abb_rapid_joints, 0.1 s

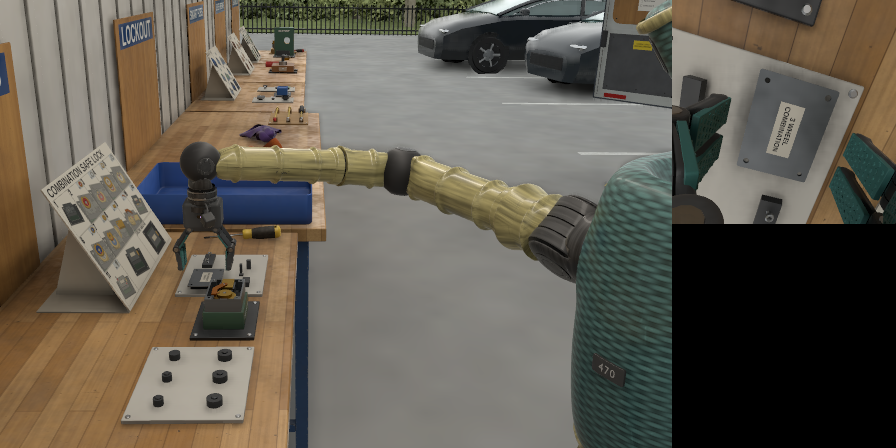R joints -45 92 -128 89 89 97 -67, 593 -812 58, 0 0 -100, 92 -40 0, 91. Torso joints 545. Base. Camera 961 608 660, -41 -85 -33, -90 43 2
MoveAbsJ [-44.6,91.7,-128.3,88.6,89.1,97.3,-66.5], vmax, fine, tool0;
g_MoveTo 91.5;
Set_torso [544.8];
Set_base [0.0,0.0,0.0];

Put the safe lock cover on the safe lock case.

MoveAbsJ [-44.7,91.9,-128.4,88.5,89.3,97.2,-66.6], vmax, fine, tool0;
